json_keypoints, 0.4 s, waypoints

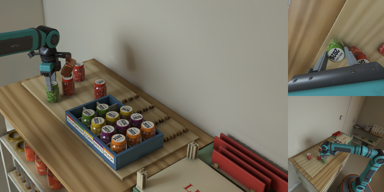R 544 378 93, 0 0 -100, 46 89 0, 49. Camera 371 -1114 946, 32 79 -53, 93 -36 3
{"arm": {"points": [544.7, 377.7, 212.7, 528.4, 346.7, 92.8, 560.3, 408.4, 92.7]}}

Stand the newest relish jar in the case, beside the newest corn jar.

{"arm": {"points": [565.0, 354.7, 286.1, 551.7, 328.9, 165.9, 579.0, 381.7, 166.2]}}
